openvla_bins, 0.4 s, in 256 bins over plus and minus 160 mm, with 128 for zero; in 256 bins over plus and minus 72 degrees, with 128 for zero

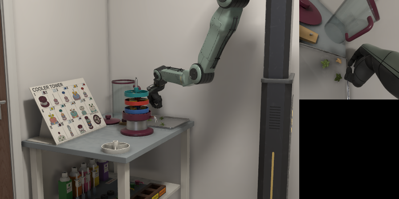R 44 51 2471, 26 91 33, -52 -16 84, 0, tips 22 44 129, 25 67 131, 8 52 89, -13 48 80. Camera 548, -1 -98 -17

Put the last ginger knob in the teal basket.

115 147 141 128 120 137 35 128 121 128 127 135 127 128 128 128 128 128 128
